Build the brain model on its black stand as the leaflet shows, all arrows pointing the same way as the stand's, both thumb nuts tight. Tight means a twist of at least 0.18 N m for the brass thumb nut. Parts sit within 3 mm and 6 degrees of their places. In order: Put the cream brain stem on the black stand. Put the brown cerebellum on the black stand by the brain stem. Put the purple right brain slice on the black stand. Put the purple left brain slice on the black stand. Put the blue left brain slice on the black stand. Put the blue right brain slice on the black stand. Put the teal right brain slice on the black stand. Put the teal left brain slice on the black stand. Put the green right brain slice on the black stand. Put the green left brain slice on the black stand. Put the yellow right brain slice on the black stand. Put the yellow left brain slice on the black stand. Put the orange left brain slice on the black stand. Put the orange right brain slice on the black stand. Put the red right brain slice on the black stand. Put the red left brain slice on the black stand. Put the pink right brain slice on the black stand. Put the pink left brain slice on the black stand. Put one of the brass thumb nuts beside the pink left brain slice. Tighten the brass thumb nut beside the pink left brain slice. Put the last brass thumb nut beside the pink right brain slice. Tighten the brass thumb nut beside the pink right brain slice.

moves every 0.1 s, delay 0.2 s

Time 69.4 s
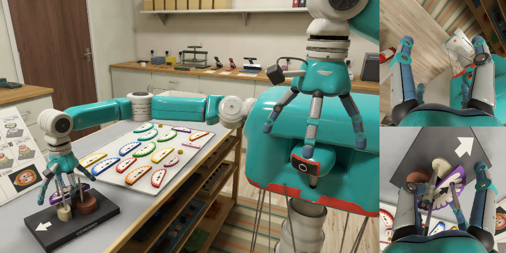C520 R411615423500600500426500567045t500472622i575500622m500530622r417500619e457567479 L551544357500600500411500545126t500573623i573500623m500427623r427500623e614521354

Ri506500497m500502500r497500498
Rt500497501i513500493m500503501r493500495
Rt500497501i514500492m500503501r491500494
Rt500497501i513500492m500503501r494500495
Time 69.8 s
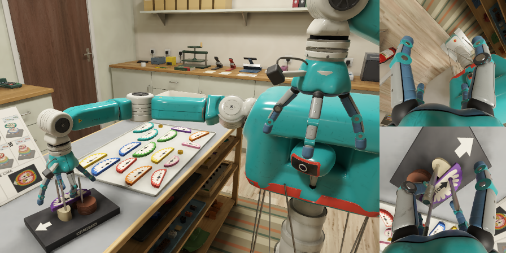C520 R411615423500600500426500568048t500469622i576500622m500531622r417500619e457567479 L550544357500600500411500545126t500573623i573500623m500427623r427500623e614521354

Ri510500493r491500493
Ri507500494r494500495
Rr494500495
Ri503500498
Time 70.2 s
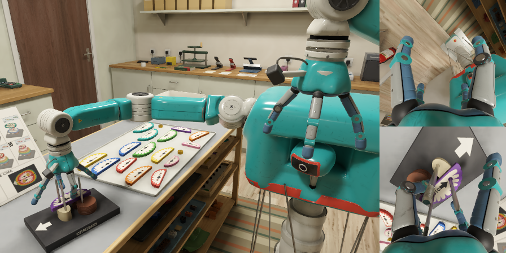C520 R411615423500600500426500568054t500466623i592500612m500534623r410500614e457567479 L550544357500600500411500545126t500573623i573500623m500427623r427500623e614521354

R499499501t500499500r498500498
R499491501
R499481501
R499471501
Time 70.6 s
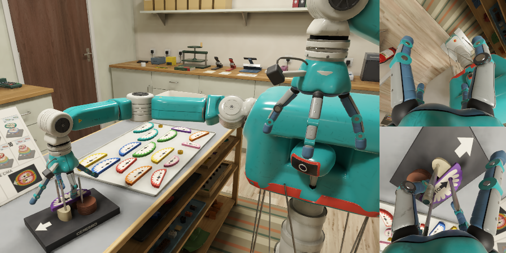C520 R411615423501600500426500568055t500466623i595500610m500534623r406500610e457567479 L550544357500600500411500545126t500573623i573500623m500427623r427500623e614521354

R499464501
R499462501r497500497
R499465501
R499473501
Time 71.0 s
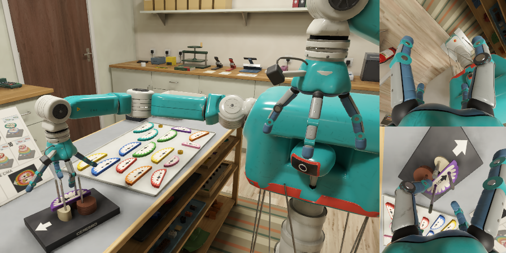C520 R411604423500600500426500568056t500465623i596500608m500534623r406500610e457563478 L550544357500600500411500545126t500573623i573500623m500427623r427500623e614521354

R499482501
R499491501r498500498
hold
hold
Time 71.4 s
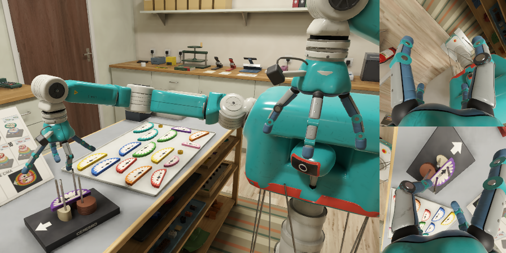C520 R411591423500600500426500567056t500465623i596500608m500534623r406500610e457559476 L550544357500600500411500545126t500573623i573500623m500427623r427500623e614521354

hold
R499500500r497500497
Re499502498
Re499506498
Re498509496
hold
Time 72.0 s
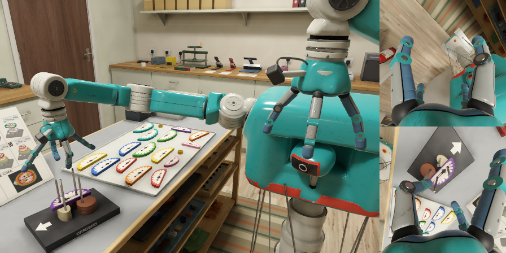C520 R411591423500600500426500568056t500465623i596500608m500534623r406500610e457559475 L550544357500600500411500545126t500573623i573500623m500427623r427500623e614521354

hold
hold
hold
hold
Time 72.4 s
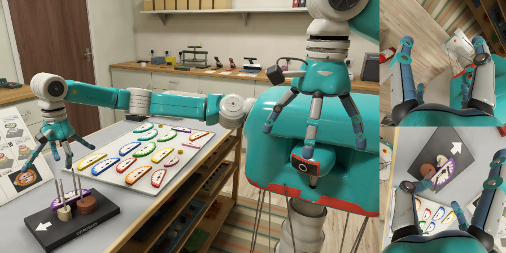C520 R411591423500600500426500568056t500465623i596500608m500534623r406500610e456562474 L550544356500600500411500545126t500573623i573500623m500427623r427500623e614521354

hold
R499501501 L499498501
Re500499501 L499495501e507497495
Re500496502 L499491502e507493495
Re500493503 L499488502e507489496
Re501491504 L499485501e507487496
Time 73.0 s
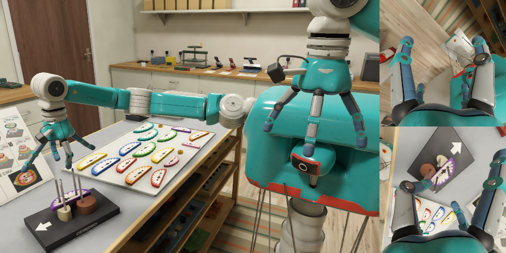C520 R411591423500600500426500568056t500465623i596500608m500534623r406500610e456562474 L551543356500600500411500545126t500573623i573500623m500427623r427500623e614520354

Re501489504 L498483501e507484496
R498501501e501488504 L498481501e508482496
Re501487504 L498481501e508481496
Re501487504 L498480501e508481496
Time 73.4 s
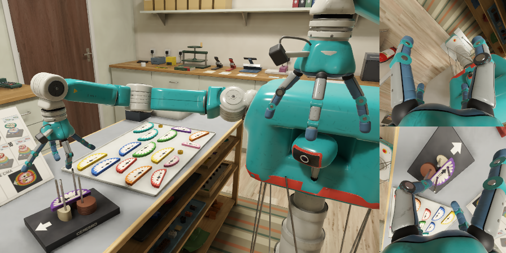C520 R411591423500600500426500568056t500465623i596500608m500534623r406500610e457558475 L551536357500600500411500545126t500573623i573500623m500427623r427500623e614514355

Re501487504 L498479501e508480496
Re501487504 L499479501e508481496
Re501487504 L499481501e508482496
R499500501e501489503 L498483501e508484496
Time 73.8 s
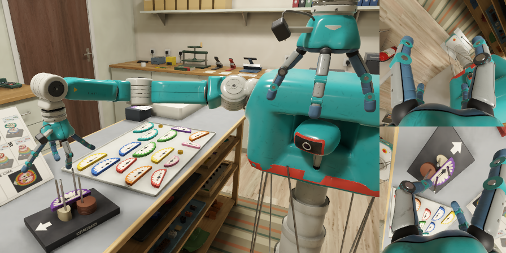C520 R411591423500600500426500568056t500465623i596500608m500534623r406500610e457553477 L551527357500600500411500545126t500573623i573500623m500427623r427500623e614506356

Re501490502 L498485501e507486495
R498499501e501491502 L498488501e508489494
Re500493502 L499491501e508493494
L499495501e508496494
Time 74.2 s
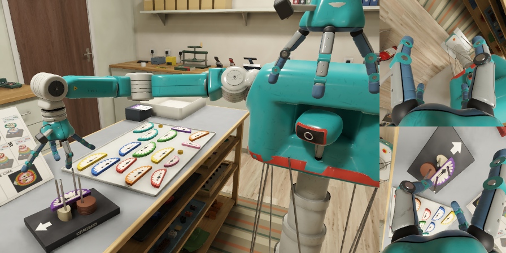C520 R411591423500600500426500568056t500465623i596500608m500534623r406500610e457549477 L551521357500600500411500545126t500573623i573500623m500427623r427500623e614498357

hold
L498498501
hold
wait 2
Re500505499
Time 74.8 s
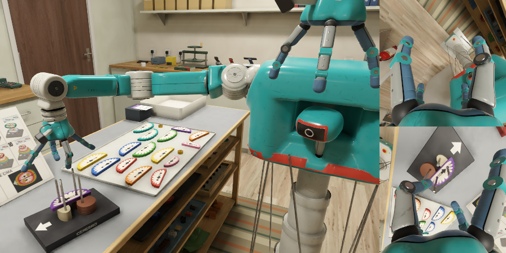C520 R411591423500600500426500568056t500465623i596500608m500534623r406500610e458548478 L551519357500600500411500545126t500573623i573500623m500427623r427500623e614496357

R499500501e501512498
Re501515496
Re502518494
R499501501501499500500e502517492
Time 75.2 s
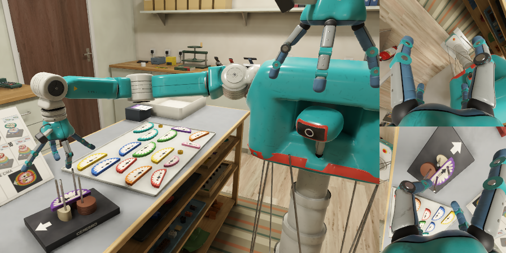C520 R411591423500600500426500568056t500465623i596500608m500534623r406500610e458550477 L551519357500600500411500545126t500573623i573500623m500427623r427500623e614496357

Re503516492
Re503513493
hold
hold
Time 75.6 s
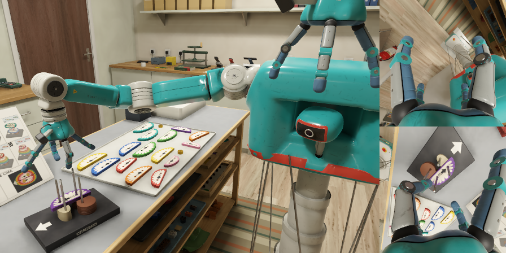C520 R411591423500600500426500567056t500465623i596500608m500534623r406500610e459558474 L551519357500600500411500545126t500573623i573500623m500427623r427500623e614496357

R503498511t500499500m500501500
R507496523500501500500e500496531
R511497537499503501500e502488552
R515499546499505500500m500501500e505478561
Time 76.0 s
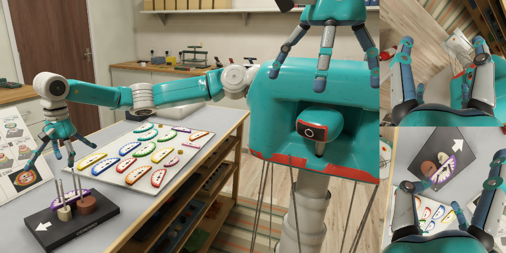C520 R412590426500600500426500567057t500465623i596500608m500534623r406500610e459559475 L550519356500600500411500545126t500573623i573500623m500427623r427500623e614496357

R518500548500506499500e511479560
R519502546500506499500e514487552
R519505548500507499500e518501548
R520507554500509499500e524512549
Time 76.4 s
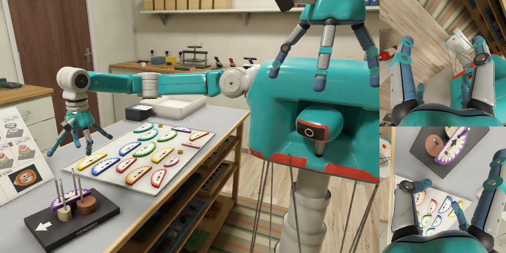C520 R420590445500600500431500573058t500464623i596500608m500535623r406500610e463553498 L551519357500600500411500545126t500573623i573500623m500427623r427500623e614496357

R521509559501511500500e529519548
R521510561501512500500e533512548
R521512560501513499500e537494551
R522513559501513499500e540490548
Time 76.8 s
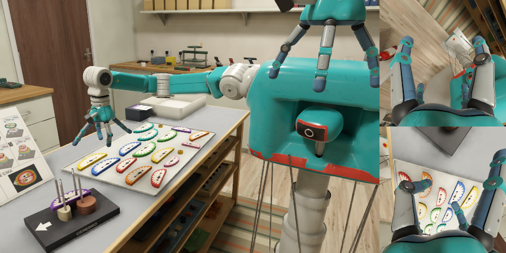C520 R430593468499600499443500582058t500464623i596500608m500535623r406500610e474557519 L551519357500600500411500545126t500573623i573500623m500427623r427500623e614496357

R522513559500514499500e544502542
R522513560500515500500
R523513560501514499500
R523513559501514499500
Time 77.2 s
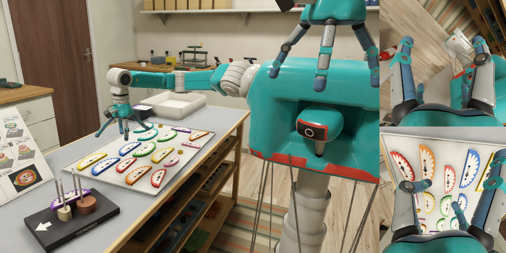C520 R441598493499600499461501592058t500464623i596500608m500535623r406500610e491557538 L551519357500600500411500545126t500573623i573500623m500427623r427500623e614496357

R523513558500515500500
R523513558500515500500 L498499500
R524513558500515500500
R524512558500514500500e549509510
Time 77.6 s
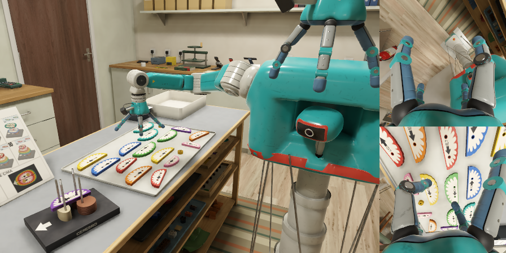C520 R453603518499600500482500598058t500464623i596500608m500535623r406500610e513561549 L551519357500600500411500545126t500573623i573500623m500427623r427500623e614496357

R524512558501514500500e544518503
R524513557500514499500e541512502
R525513558500514499500e537506501
R525512558501513500500e533510498
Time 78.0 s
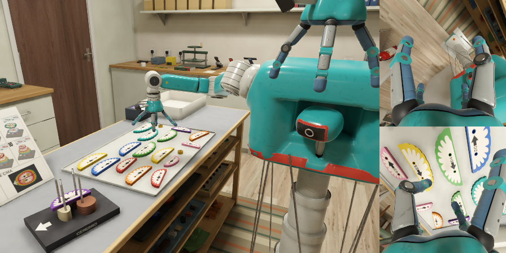C520 R465608542499600500504500600058t500464623i596500608m500535623r406500610e532565552 L551519357500600500411500545126t500573623i573500623m500427623r427500623e614496357

R525513557501512500500e529508497
R525513557500512500500e525503498
R525512558500512500500e519505497
R526513557500510500500e514505497
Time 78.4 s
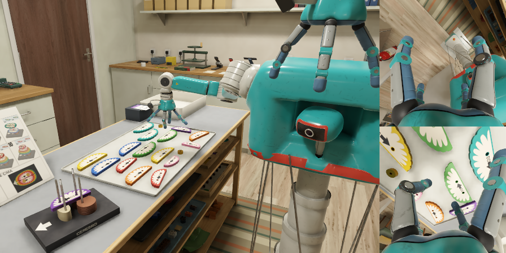C520 R477614566500600500523500597058t500464623i596500608m500535623r406500610e544569551 L551519357500600500411500545126t500573623i573500623m500427623r427500623e614496357

R525513554501509500500e510499500
R523511550501508500500e505498501
R519509542500506500500e500502499
R512507530500503500500e500501499
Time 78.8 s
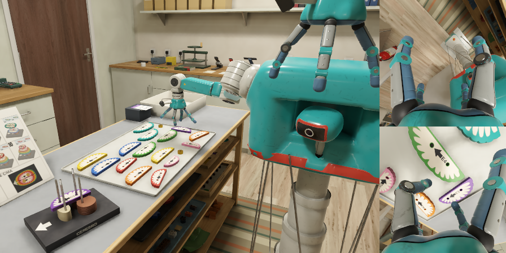C520 R489619590500600500537500593058t500464623i596500608m500535623r406500610e547570550 L551519357500600500411500545126t500573623i573500623m500427623r427500623e614496357

R506504518
R503502508501501499500
hold
hold
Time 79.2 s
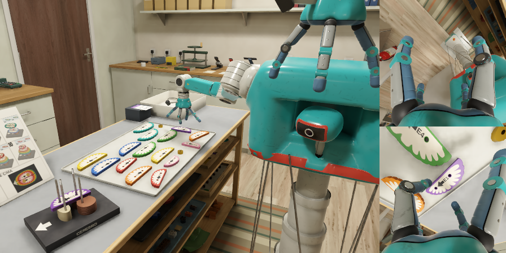C520 R495621600500600499541501591058t500464623i596500608m500535623r406500610e544570551 L551519357500600500411500545126t500573623i573500623m500427623r427500623e614496357

hold
hold
R495511502
R492521503
R493525503
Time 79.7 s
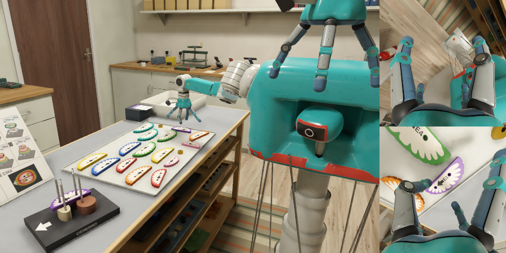C520 R495621600500600500542500591058t500464623i596500608m500535623r406500610e544570551 L551519357500600500411500545126t500573623i573500623m500427623r427500623e614496357

R495522502
R497516500
R497511498
R498508498
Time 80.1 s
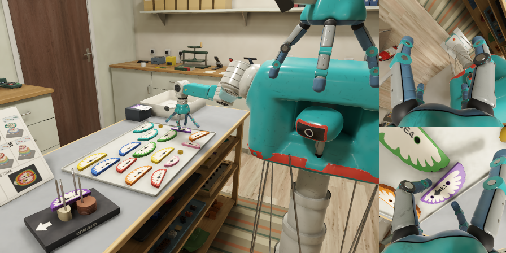C520 R493630601500600500542500591058t500464623i596500608m500535623r406500610e540573550 L551519357500600500411500545126t500573623i573500623m500427623r427500623e614496357

R498507499
R499505500
R499503501
hold
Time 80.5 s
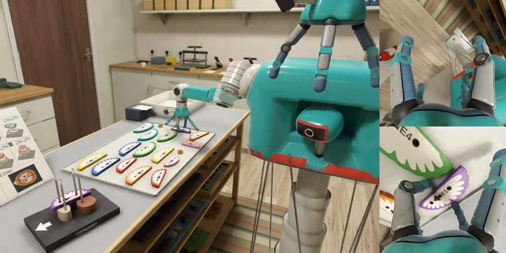C520 R492634600500600500542500591058t500464623i596500608m500535623r406500610e540574549 L551519357500600500411500545126t500573623i573500623m500427623r427500623e614496357

Rt500503500m500496500r498500498
Rt500510500m500495500
hold
Rt500504500m500495500
Rt500503500m500495500
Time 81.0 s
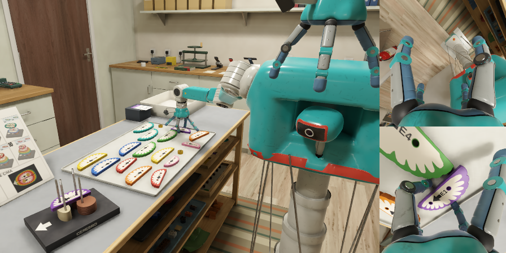C520 R492634600500600500542500591053t500467623i596500608m500533623r406500611e540575549 L551519357500600500411500545126t500573623i573500623m500427623r427500623e614496357

Rt500506498i499500501m500490497
Rt500521491i496500504m500471487r500500499
Rt500532481i495500504m500458471r502500502
Rt500533479i495500504m500457468r505500504
Ri495500504m500457470r505500504
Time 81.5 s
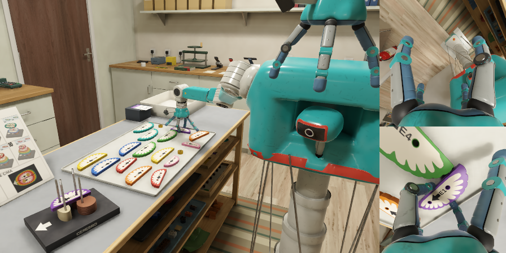C520 R492634599500600500542500591042t500474623i595500610m500528623r408500612e540575549 L551519357500600500411500545126t500573623i573500623m500427623r427500623e614496357

Rt500531481i495500504r505500504
Ri495500504
Ri494500504m500457470r505500503
Ri495500504
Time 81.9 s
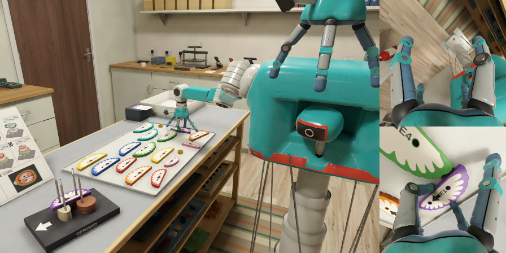C520 R492634599500600500542500591040t500475622i589500614m500528622r411500615e540575549 L551519357500600500411500545126t500573623i573500623m500427623r427500623e614496357

hold
R499502501i496500502r505500503
Ri498500501r506500503
hold
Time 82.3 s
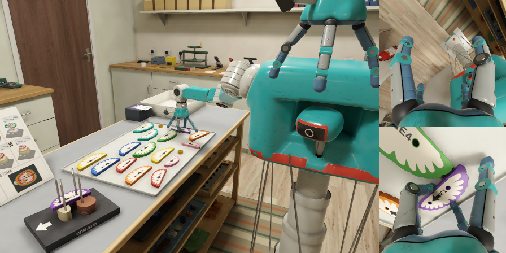C520 R492634599500600500542500591040t500475622i583500619m500528622r414500616e540575549 L551519357500600500411500545126t500573623i573500623m500427623r427500623e614496357

Ri498500501
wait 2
R498491502t500532480i498500501m500456468e512500499
R497479499t500532479i498500501m500455467
R492470488500502501500i498500501r505500503
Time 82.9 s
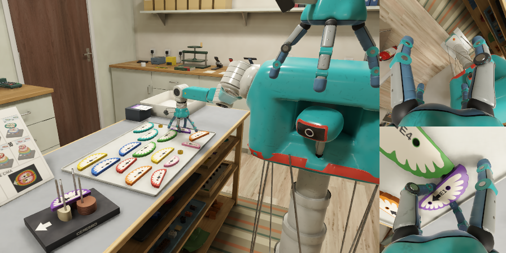C520 R493634599501600500542500591040t500475622i580500620m500528622r416500617e540574549 L551519357500600500411500545126t500573623i573500623m500427623r427500623e614496357

R485467473500504501500i498500501r505500503
R478475459500508500500e513506497
R474484449500511499500e505513494
R471489445500513500500e498516492
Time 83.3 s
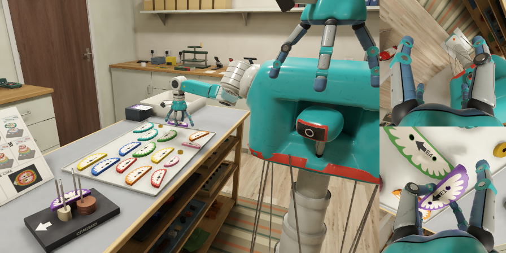C520 R488621591499600500546500589040t500475622i578500621m500528622r422500621e543573550 L551519357500600500411500545126t500573623i573500623m500427623r427500623e614496357

R471489445499514500500e493516492
R472489445499516500500e489512494
R472490444500517500500e488503498
R473490444500518500500e486494502
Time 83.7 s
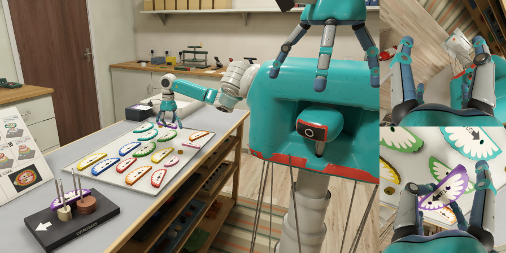C520 R475615568500600500562500578040t500475622i578500621m500528622r424500622e541579547 L551519357500600500411500545126t500573623i573500623m500427623r427500623e614496357

R474489443499519500500e482490503
R475489443499519500500e478487503
R475490443499520500500e474484503
R476490442499521500500e470483501
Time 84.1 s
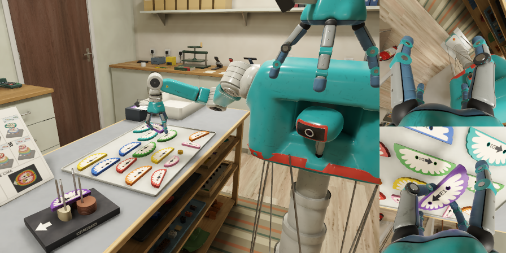C520 R463610543500600501581500559040t500475622i578500621m500528622r424500622e532578547 L551519357500600500411500545126t500573623i573500623m500427623r427500623e614496357

R478489442499521500500e466484497
R479489442499521501500e463483493
R479489441500522500500e460483489
R480489441500522500500e457480485
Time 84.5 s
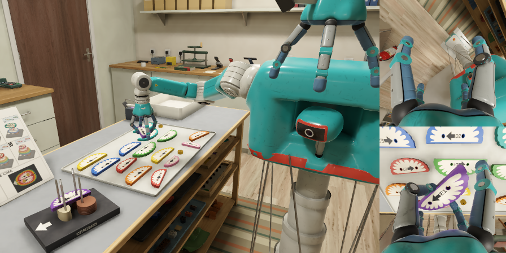C520 R452605518500600500595500532040t500475622i578500621m500528622r424500622e517571547 L551519357500600500411500545126t500573623i573500623m500427623r427500623e614496357

R481489441499522500500e457475482
R482489440499521501500e458477477
R483489440499521501500e458474472
R484489440499521500500e459471467
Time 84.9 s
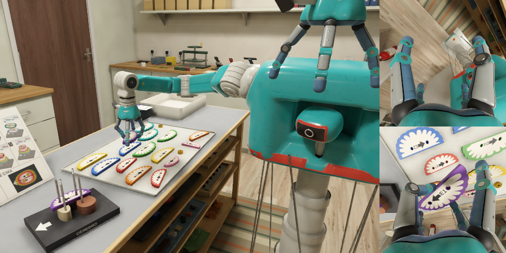C520 R443600493500600500600500500040t500475622i578500621m500528622r424500622e498562541 L551519356500600500411500545126t500573623i573500623m500427623r427500623e614496357

R485490440499520500500e462472463
R486491442499518500500e466481459
R487493444500517500500e471482458
R488494451499514501500
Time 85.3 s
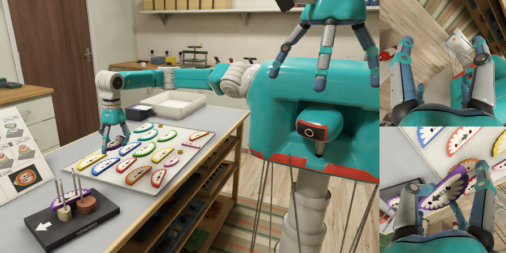C520 R436596466500600500596500471040t500475622i578500621m500528622r424500622e479550527 L551519356500600500411500545126t500573623i573500623m500427623r427500623e614496357

R491496461499511501500
R492497466499510500500e487482471
R492497467499510500500e487488468
R492498467499509500500e489499471
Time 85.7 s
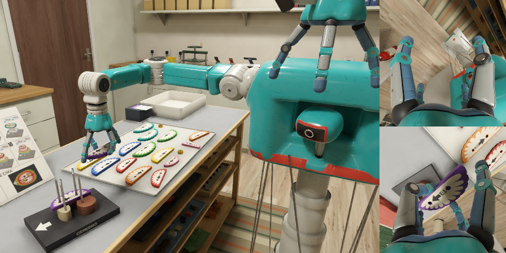C520 R431594447500600501588500453040t500475622i578500621m500528622r424500622e468542511 L551519356500600500411500545126t500573623i573500623m500427623r427500623e614496357

R492499468499508500500
R493499468500507500500
R493499463500507500500
R492499456499508501500
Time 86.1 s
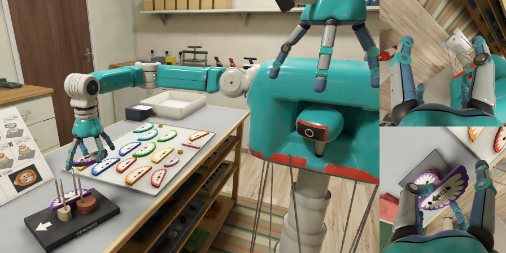C520 R428593432500600500581500442040t500475622i578500621m500528622r424500622e462543498 L551519356500600500411500545126t500573623i573500623m500427623r427500623e614496357

R493500459499507501500
R495500470500505500500
R497500484
hold
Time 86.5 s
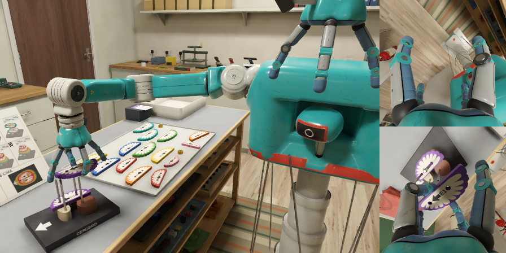C520 R425592414500600500575500434040t500475622i578500621m500528622r424500622e458551480 L550519356500600500411500545126t500573623i573500623m500427623r427500623e614496357

hold
hold
hold
hold
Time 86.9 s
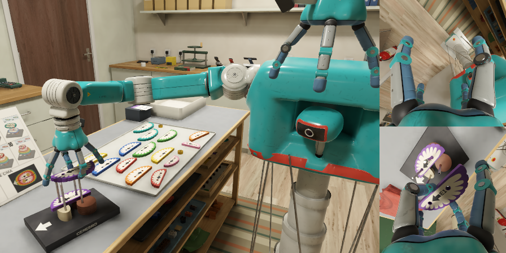C520 R424592412500600500574500433040t500475622i578500621m500528622r424500622e458552475 L551519356500600500411500545126t500573623i573500623m500427623r427500623e614496357

R499499501
hold
hold
hold
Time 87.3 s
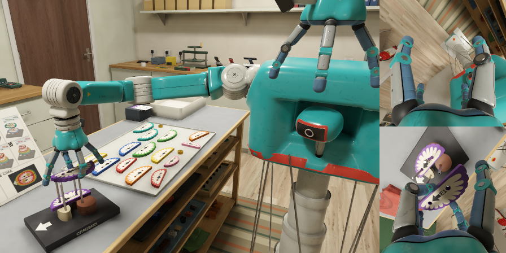C520 R424592412500600500574500433040t500475622i578500621m500528622r424500622e458552475 L551519356500600500411500545126t500573623i573500623m500427623r427500623e614496357

hold
hold
hold
R492502506500501500500
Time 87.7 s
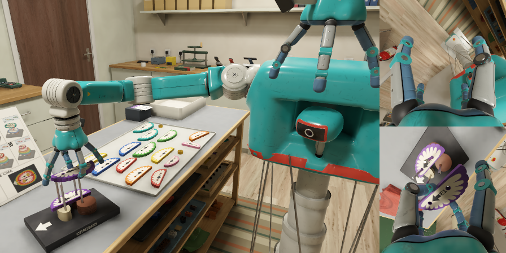C520 R424592412500600500574500433040t500475622i578500621m500528622r424500622e458552475 L551519356500600500411500545126t500573623i573500623m500427623r427500623e614496357

R485504510
R487506509500501500500
R493508505
R497509503
